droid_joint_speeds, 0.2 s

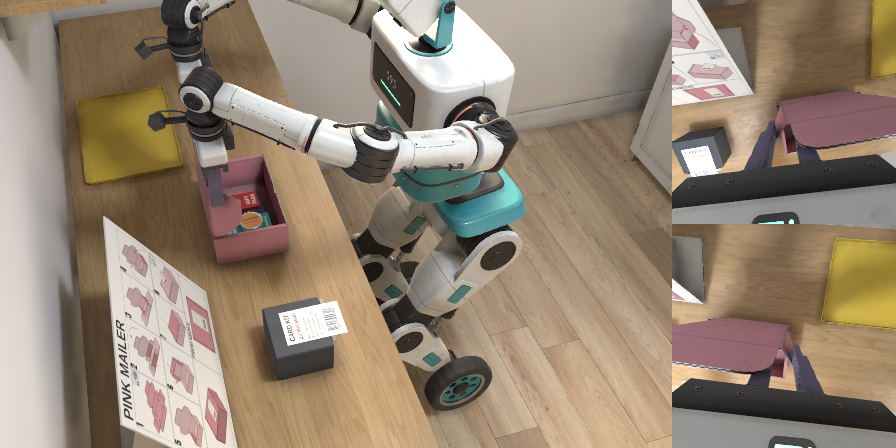R joints 115 18 -99 63 -65 96 52, 549 -107 200, 1 8 -100, -13 -99 -8, 30. L joints 111 15 -93 53 -71 101 35, 570 113 201, -1 -8 -100, -9 -99 8, 30. Torso joints 267. Base. Camera 748 1175 1199, -26 -65 -72, -93 37 1

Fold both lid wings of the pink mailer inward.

[0.04, -0.30, -0.10, -0.07, -0.05, 0.14, 0.24, 1.00, 0.08, -0.11, -0.11, 0.27, -0.11, 0.01, 0.43, 1.00, 0.000, 0.000, 0.000, 0.00]
